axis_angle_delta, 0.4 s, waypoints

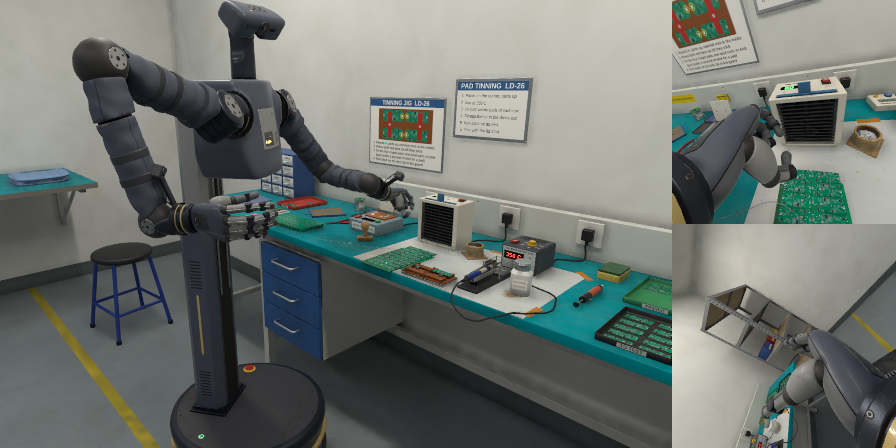R 278 -478 360, 79 59 15, 60 -80 -2, 96, tips 15 -12 123, 21 106 124, 4 106 125, -13 107 122, -28 104 102. L 518 322 142, 53 15 -84, -18 -94 -28, 14, tips 17 -26 106, 18 -68 107, 6 -44 74, -10 -40 66, -21 -39 60. Base. Camera 632 -1345 579, -22 94 -28, 97 23 -1

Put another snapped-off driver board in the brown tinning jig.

right position: 0.0 0.0 0.0
left position: -9.4 11.1 2.0; rotation: 0.34 -0.50 0.80 17.3; gripper: 1.5; thumb: 0.0 0.0 0.0; index: 0.0 0.0 0.0; middle: 0.0 0.0 0.0; ring: 0.0 0.0 -0.1; little: 0.0 0.0 0.0
base: 0.0 0.0 0.0
